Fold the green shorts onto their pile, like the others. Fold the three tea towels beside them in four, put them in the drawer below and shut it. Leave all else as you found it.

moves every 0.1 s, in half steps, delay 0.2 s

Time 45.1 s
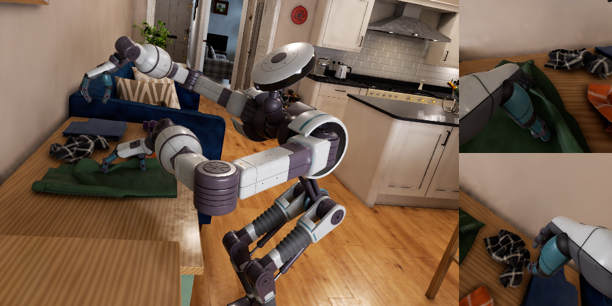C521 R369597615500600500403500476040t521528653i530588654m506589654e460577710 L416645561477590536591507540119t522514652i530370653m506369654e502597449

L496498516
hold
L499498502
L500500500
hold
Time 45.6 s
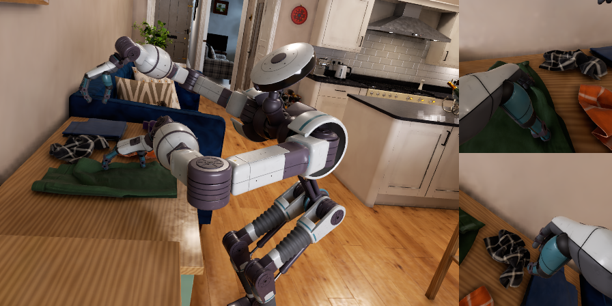C521 R369597615500600500403500476040t521528653i530588654m506589654e460578709 L415645566477590536591507540119t522514652i530370653m506369654e500597451

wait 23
L496500504
L490500511
L485500517
L482500522
L478500525e480496526
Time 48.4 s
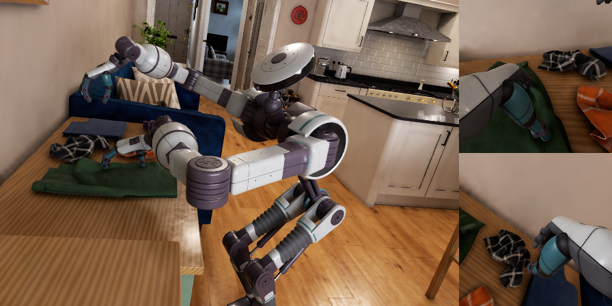C521 R369597615500600500403500476040t521528653i530588654m506589654e460578709 L412645568477590536591507540119t522514652i530370653m506369654e498598453

L475498528e478496529
L473496527e478496529
L475498528e478498529
L475494528499500502500
L473490527
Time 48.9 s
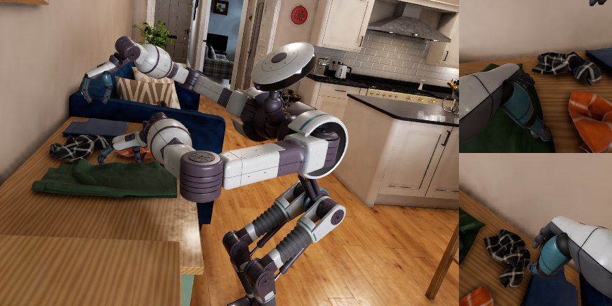C521 R369598615500600500403500476040t521528653i530588654m506589654e460577710 L407645575478590536591507540119t522514652i530370653m506369654e493597461

L475482523
L479476519
L487472512496502498500e487472516
L496472504493504496500
L500468500489504495500
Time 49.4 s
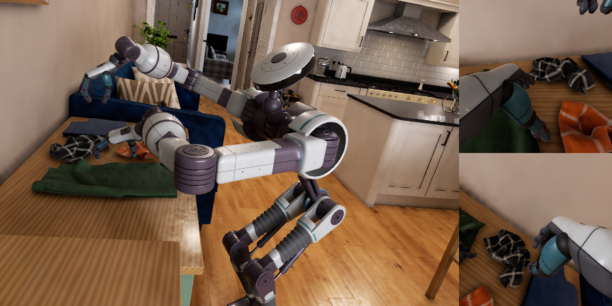C521 R369597615500600500403500476040t521528653i530588654m506589654e460578710 L401640580478591535592507539119t522514652i530370653m506369654e488594467

L502466496490504493500
L502464492490506493500
L503464486490506493500e502458501
L505464482490504493500e504458497
L507466481491504496500e505464494
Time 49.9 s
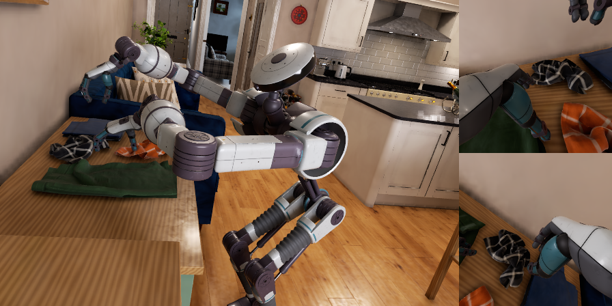C521 R369597615500600500403500476040t521528653i530588654m506589654e460577710 L402630578485595527594505534119t522514652i530370653m506369654e487584469

L506478483495504497500e506476492
L503482486496502498500e505480494
L502490492e502494496
hold
hold
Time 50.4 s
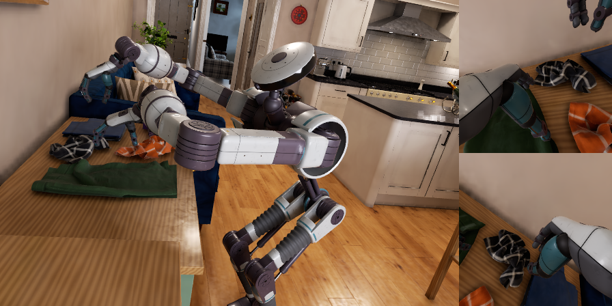C521 R369597615500600500403500476040t521528653i530588654m506589654e460577710 L403625574488596523595504532119t522514652i530370653m506369654e489578467

hold
hold
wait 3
R504502493t500498500i500502500m500502500 L504500488498502499500t499493501i500502500m500503500
R507504486t500495500i500506500m500505500 L509498473496506498500t499490501i500505501m500506500
R512504472500498500500t500491500i500509500m500508500 L514494455495508497500t499488501i500508501m500509500
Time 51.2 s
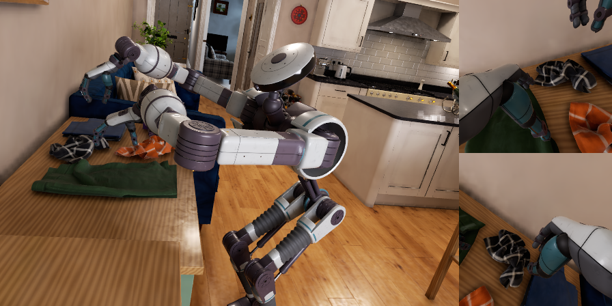C521 R369597615500600500403500476041t521528653i530588654m506589654e460578709 L403625574488596523595504532119t522513652i530370653m506369654e489579467

R516506463t500492500i500508500m500508500 L519492440494510499500t500489501i500509501m500510501e532488454
R518508455499496502500m500505500 L523490429492512498500t500489500i500510500m500511500e542486443
R520510452 L525490419492514498500t500489500i500510500m500511500e548486439
R522508451500496500500 L524488416490514497500t500489500i500510500m500511500e555486436
R522510451500496500500 L525490414490514497500t500493500i500510500m500511500e555490440
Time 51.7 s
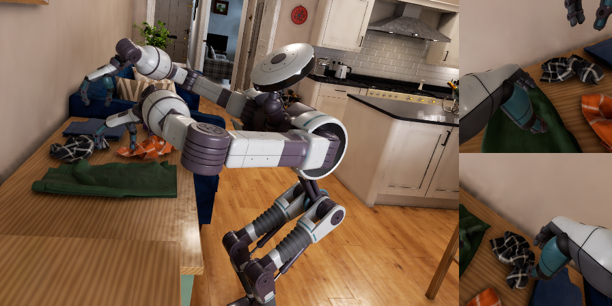C521 R372599606499600500404499474059t521518653i530598654m506598654e457577707 L408624560491598518597505523091t521495653i530384655m506384654e498576454

R521510450 L527488415490514497500t500495500i500511500m500511500e559486440
R521512450499498502500 L527492415490514497500t500497500i500510500m500505500e560488443
R521510450499496502500 L524490416490514497500t500497500i500504500m500505500e561490446
R523510449 L526490417490514497500t500497500i500503500m500504500e562492448
R521510450500496500500 L526490417490514497500t500501500i500501500m499500500e563494451
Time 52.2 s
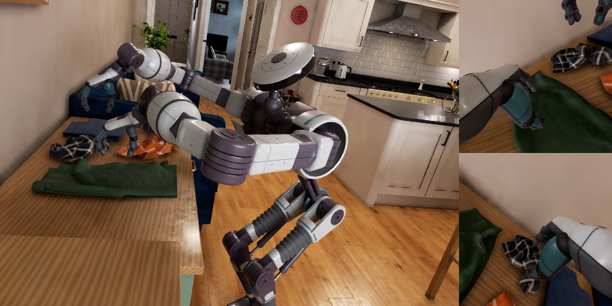C521 R379602592498600499404498471060t521518653i530598654m506598654e452576702 L415621535495599509600505509066t521485653i530400655m506398654e514573438

R520510452 L526490417490514497500t500495500i500506500m500501500e560498456
R518510455500498500500 L523490424492512498500t500499500i500501500m500501500e554496464
R517510462500498500500 L520492434493510496500t500497500i500502500e550498467
R513506471 L514494451495508497500t500500499i500498500e535494480
R510502480499498502500 L510496467496506498500t500500499
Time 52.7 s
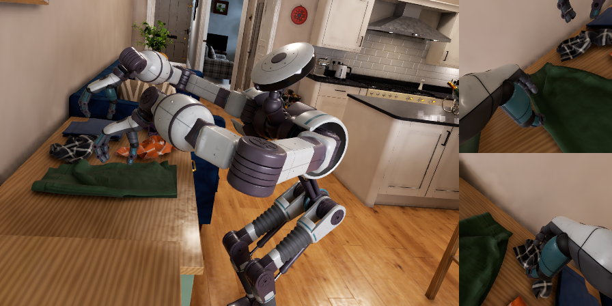C521 R384605579498600500405498469060t521518653i530598654m506598654e447575695 L422618514497600502600503497060t521482653i530403655m506401654e529572427

R504504491 L506500483t500501500
Lt500500501
L500500500
hold
R499500497
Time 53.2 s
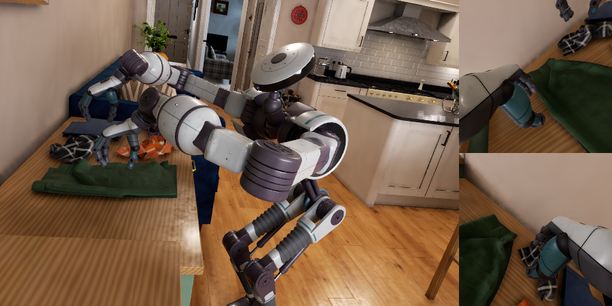C521 R385605577497600499405497468060t521518653i530598654m506598654e446575694 L423618510498600500600502494060t521482654i530402655m506402654e532572425

R494504486
R486512470
R478524451
R472534436e467496445
R468546426e462496438
R468552426500500500500
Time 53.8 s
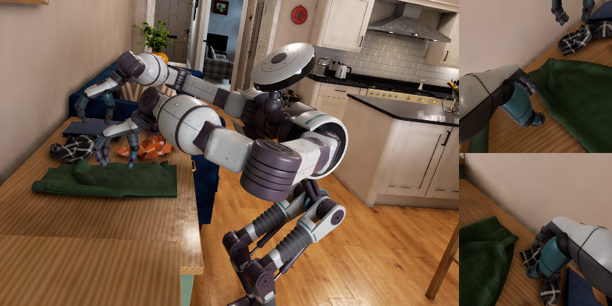C521 R381610567498600499405498468060t521518653i530598654m506598654e441575686 L423618510498600500600502494060t521482654i530402655m506402654e532572425

R473564433
R478568442
R484574452
R490576462e483526467
R495576470e489520477
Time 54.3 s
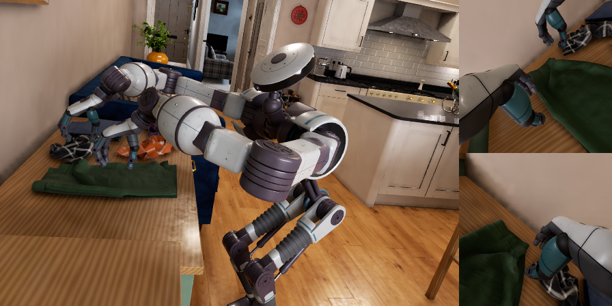C521 R374624552498600500405498468060t521518653i530598654m506598654e432579671 L423618509498600500600502494060t521482654i530402655m506402654e532572425

R497572479
R497558487 L500498500
R501546494
R500520496
hold
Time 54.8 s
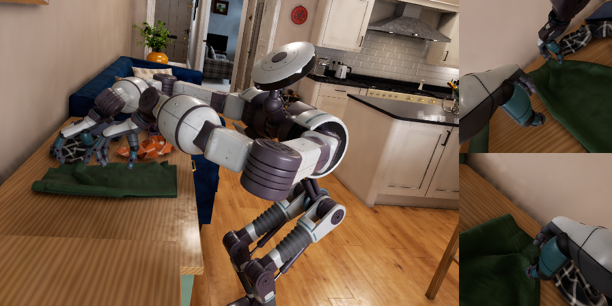C521 R373643546498600500405498468060t521518653i530598654m506598654e430584667 L423618509498600500600502494060t521482654i530402655m506402654e532571425

hold
R500500500
hold
R500506500
R500512500
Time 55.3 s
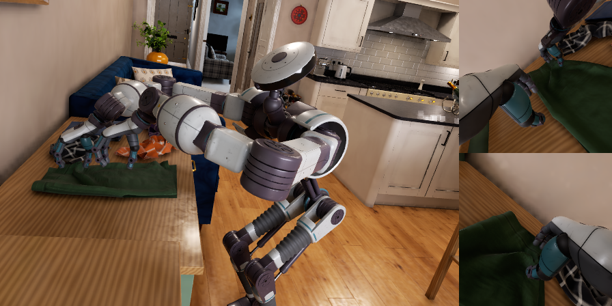C521 R373644545498600499405498468060t521518653i530598654m506598654e430585667 L423618509498600500600502494060t521482654i530402655m506402654e532571425

R500514500
R500512500
R500508500
R500506500
hold
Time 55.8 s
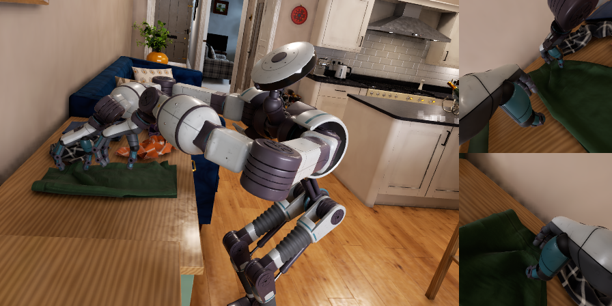C521 R373646545498600499405498468060t521518653i530598654m506598654e430586667 L423618509498600500600502494060t521482654i530402655m506402654e532571425

R500502500
R500502500
hold
R500502500
hold
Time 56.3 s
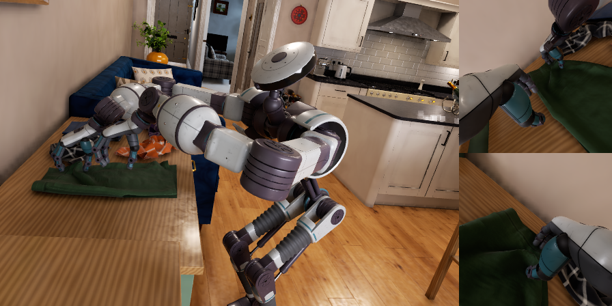C521 R373647545498600499405498468060t521518653i530598654m506598654e430587667 L423618509498600500600502494060t521482654i530402655m506402654e532571425

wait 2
R498500499t500497500i500503500m500503500
R496502498t500494500i500506500m500506500
R495502497t500490500i500509500m500509500
R494502499t500489500i500510500m500510500
R494502499t500488500i500511500m500511500
R494504499t500490500i500509500m500510500
